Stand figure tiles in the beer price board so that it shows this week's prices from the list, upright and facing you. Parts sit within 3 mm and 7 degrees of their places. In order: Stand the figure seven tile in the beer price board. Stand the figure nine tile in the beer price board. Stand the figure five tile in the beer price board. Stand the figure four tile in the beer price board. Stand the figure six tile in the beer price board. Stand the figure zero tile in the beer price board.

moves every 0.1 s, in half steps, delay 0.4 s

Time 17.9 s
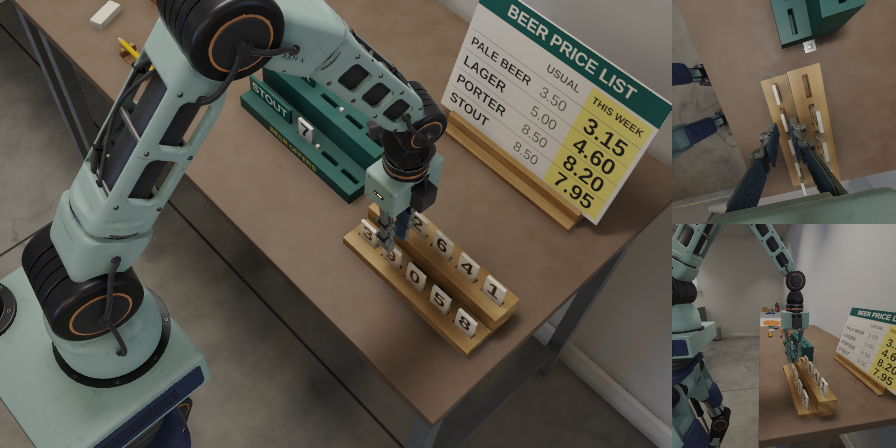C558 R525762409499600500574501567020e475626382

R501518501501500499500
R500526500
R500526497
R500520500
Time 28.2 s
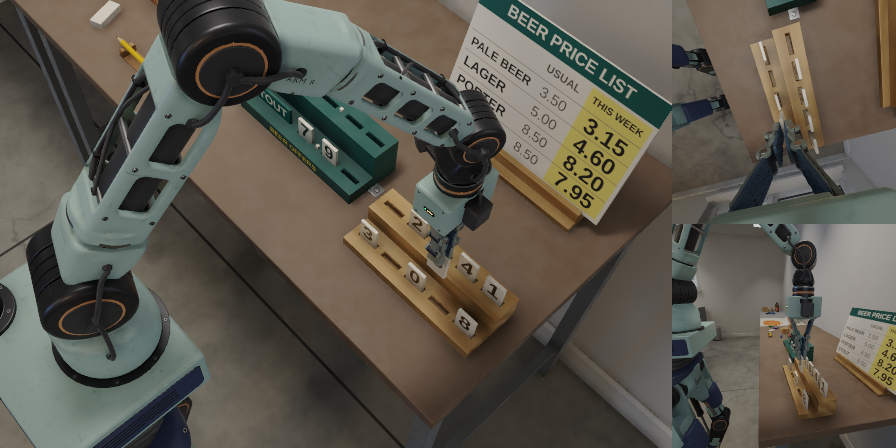C558 R539747397501600501574499567005e476623372

R450514592
R450514592501500501500
R448514591
R448516588
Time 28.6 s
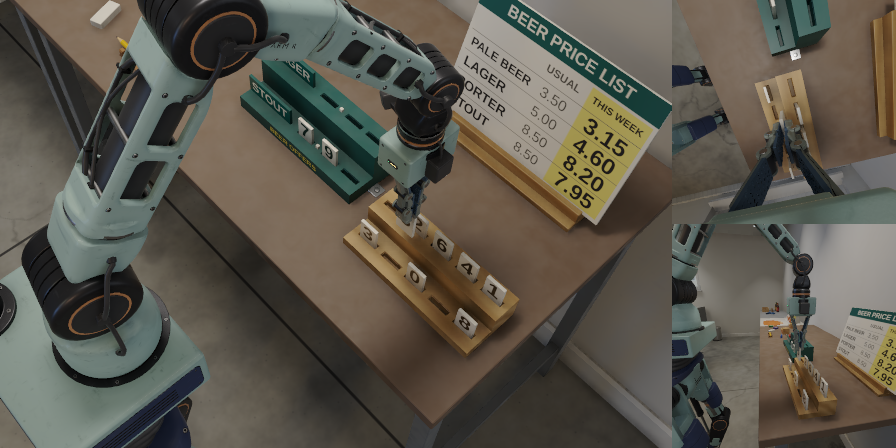C558 R528749416500600500574500567005e472622379

R452518586
R459526573
R472534552
R484536526
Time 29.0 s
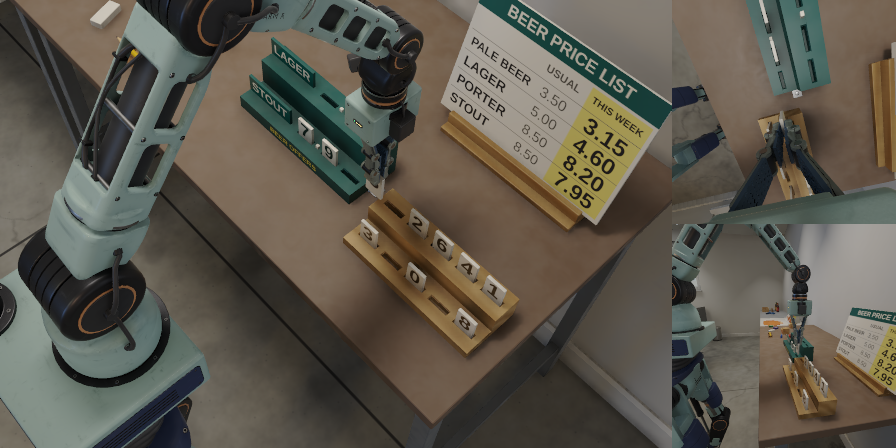C558 R517752436500600500574500567005e469625388

R495532509
R500518500
R501506499500500500500
hold
